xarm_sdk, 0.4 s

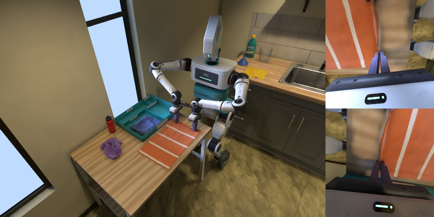R 398 -106 15, 6 1 -100, 100 8 6, 7. L 386 67 15, 6 0 -100, -100 -8 -5, 7. Base. Camera 1356 675 1132, -56 -55 -62, -65 75 -7
right.set_servo_cartesian([398.2, -106.0, 14.7, 176.8, -0.1, 94.6])
right.set_gripper_position(48)
left.set_servo_cartesian([385.6, 67.4, 14.7, -176.9, -0.2, -85.5])
left.set_gripper_position(45)
base.move(0.0, 0.0, 0.0)

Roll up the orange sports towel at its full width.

right.set_servo_cartesian([403.8, -106.6, 11.8, 177.2, 0.1, 94.4])
right.set_gripper_position(42)
left.set_servo_cartesian([390.0, 68.3, 10.7, -177.1, -0.2, -85.6])
left.set_gripper_position(43)
